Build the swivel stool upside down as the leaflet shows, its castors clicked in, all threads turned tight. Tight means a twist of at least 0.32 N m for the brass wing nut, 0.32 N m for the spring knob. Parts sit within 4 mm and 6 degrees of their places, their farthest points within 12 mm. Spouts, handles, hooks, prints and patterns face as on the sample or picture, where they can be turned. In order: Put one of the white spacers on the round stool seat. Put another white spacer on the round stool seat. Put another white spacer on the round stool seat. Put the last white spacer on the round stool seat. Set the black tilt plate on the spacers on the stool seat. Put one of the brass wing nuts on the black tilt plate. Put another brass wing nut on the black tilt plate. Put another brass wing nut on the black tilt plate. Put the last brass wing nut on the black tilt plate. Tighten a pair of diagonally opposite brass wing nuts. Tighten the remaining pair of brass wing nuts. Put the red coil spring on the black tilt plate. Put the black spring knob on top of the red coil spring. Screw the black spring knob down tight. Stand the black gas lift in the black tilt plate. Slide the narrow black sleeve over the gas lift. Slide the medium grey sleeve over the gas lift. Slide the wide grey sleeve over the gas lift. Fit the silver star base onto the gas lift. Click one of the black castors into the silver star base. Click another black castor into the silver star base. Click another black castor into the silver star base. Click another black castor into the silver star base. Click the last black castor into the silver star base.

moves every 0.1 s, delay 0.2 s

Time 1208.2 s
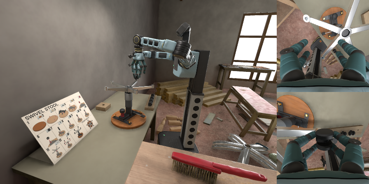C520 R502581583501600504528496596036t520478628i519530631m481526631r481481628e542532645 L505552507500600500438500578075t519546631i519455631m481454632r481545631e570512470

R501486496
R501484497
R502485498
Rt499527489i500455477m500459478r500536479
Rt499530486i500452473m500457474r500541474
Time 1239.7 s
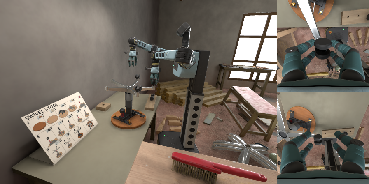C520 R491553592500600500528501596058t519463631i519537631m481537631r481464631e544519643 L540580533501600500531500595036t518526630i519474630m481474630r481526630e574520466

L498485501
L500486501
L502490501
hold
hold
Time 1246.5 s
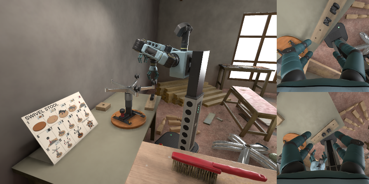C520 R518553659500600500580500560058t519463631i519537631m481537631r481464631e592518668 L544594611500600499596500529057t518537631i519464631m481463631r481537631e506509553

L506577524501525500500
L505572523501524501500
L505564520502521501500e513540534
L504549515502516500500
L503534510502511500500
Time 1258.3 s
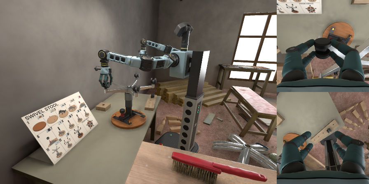C520 R518553659500600500580500560058t519463631i519537631m481537631r481464631e592519669 L445578500501600500530499595036t519525630i519473631m481474631r481526630e520536491

L500515499
L500516499t500470486i500547472m500546473
L502515500
hold
L504512501
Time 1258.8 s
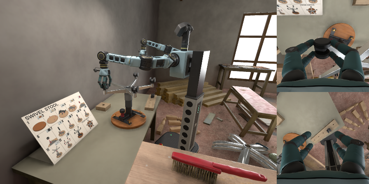C520 R518553659499600500580501560058t519463631i519537631m481537631r481464631e592519668 L443580500501600500531500595036t519524629i519472631m481472631r481524630e518535492

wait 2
L505508501
L505504501
L506499502
L506494503
L507489503
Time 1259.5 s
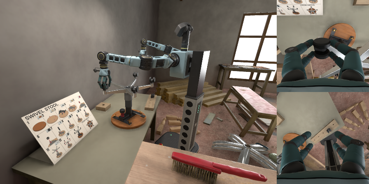C520 R518553659500600500580500560058t519463631i519537631m481537631r481464631e592519668 L443580500501600499531501595036t519523629i519471631m481472631r481523629e518535492

L506485503
L505484503
L504486502
L503490501
Li500547473r500456474
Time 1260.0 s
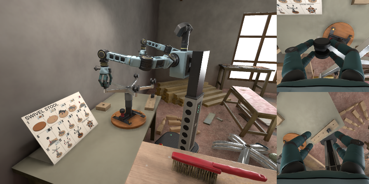C520 R518553659500600500580500560058t519463631i519537631m481537631r481464631e592519669 L444577501501600500531500595036t519524629i519472631m481472631r481524630e519535491

hold
hold
hold
L502499501501499498500
L502502502501499497500t499477491i500537483m500537483r500464482
Lt500492498i500514497m500514497r500487496
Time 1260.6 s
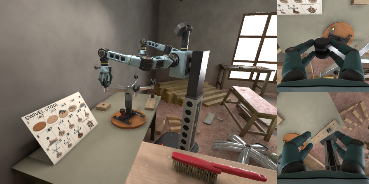C520 R518553659500600500580500560058t519463631i519537631m481537631r481464631e592518669 L445575501501600499531500595036t519525629i519472630m481473631r481525630e519535491

L502502501t500501500i500499500m500499500r500501500
L502500500501500498500t500503500i500497500m500497500r500503500
L502499500t500504500i500495500m500495500r500504500
Lt500509501i500491500m500491500r500509500
Li500493500m500493500
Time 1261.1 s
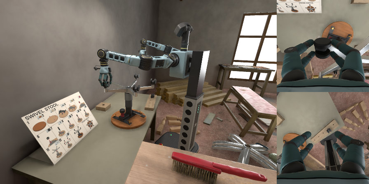C520 R518553659500600500580500560058t519463631i519537631m481537631r481464631e592518669 L445576501504600500530499595042t519528629i519470630m481470631r481529631e518534492

Li500496500
Lm500499500
Li500500501
L502498500
L502492500
L502485501t500500501
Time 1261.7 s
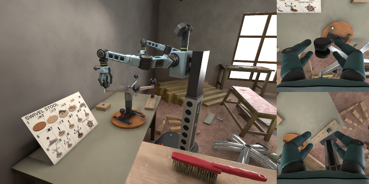C520 R518553659500600500580500560058t519463631i519537631m481537631r481464631e592519669 L445576501504600500530498595057t519536630i519463631m481463631r481537631e518534492

L502474503
L503467508500502500500
L504466524500506500500
L506471543500509500500
L509479562500513501500
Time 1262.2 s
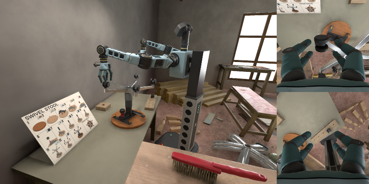C520 R518553659500600500580500560058t519463631i519537631m481537631r481464631e592519669 L445568502504600501531498595057t519536631i519463631m481463631r481537631e517532493

L512486574501515501500
L516493580501516500500e492487513
L519498582501516500500
L523502582501516500500
L526507581502517500500
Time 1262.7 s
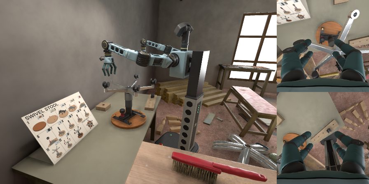C520 R518553659500600500580500560058t519463631i519537631m481537631r481464631e592519669 L448562528503600499548499588057t519536631i519463631m481463631r481537631e514528497

L528511581502517500500
L530515580502517500500
L533518578502516500500
L535521576502516500500e487488529
L538524574502517500500
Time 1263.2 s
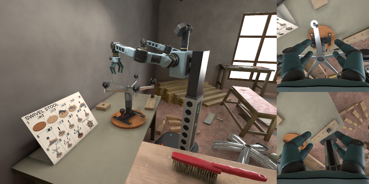C520 R518553659500600500580500560058t519463631i519537631m481537631r481464631e592519668 L458565559502600499566499575057t519536631i519463631m481463631r481537631e510523504

L539526572502517500500
L542529570502517500500
L543531569502516500500
L545534567501516500500e489496546
L546536564501517500500
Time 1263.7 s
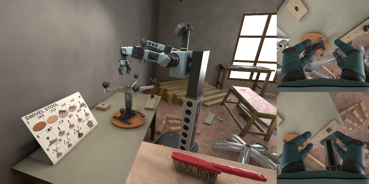C520 R518553659500600500580500560058t519463631i519537631m481537631r481464631e592518668 L473575588502600499582499558057t519536631i519463631m481463631r481537631e505520517

L548538561501517500500
L550540559502517500500
L551542557502517500500
L553543554502517500500e500512556
L554545551502517500500e504513558
